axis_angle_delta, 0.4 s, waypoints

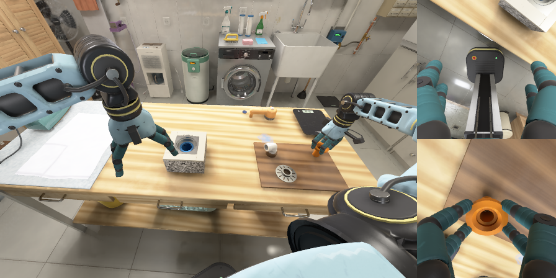R 304 -681 71, 0 0 -100, 0 100 0, 35, tips 20 -25 130, 19 26 131, -19 30 131, -19 -29 131. L 412 -14 276, 0 0 -100, 0 -100 0, 112, tips 19 66 131, 19 -66 131, -19 -66 131, -19 66 131. Base. Camera 125 -40 591, 62 -31 -72, -46 -89 0

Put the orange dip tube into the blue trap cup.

right position: 0.6 1.4 6.8; rotation: 0.36 0.92 0.17 0.3; gripper: 1.9; thumb: -0.1 1.3 -0.3; index: 0.0 -2.1 -0.6; middle: 0.0 -2.3 -0.7; ring: 0.0 2.3 -0.7
left position: -0.1 0.0 0.0; rotation: -0.73 -0.68 0.07 0.1
base: 0.0 0.0 0.0
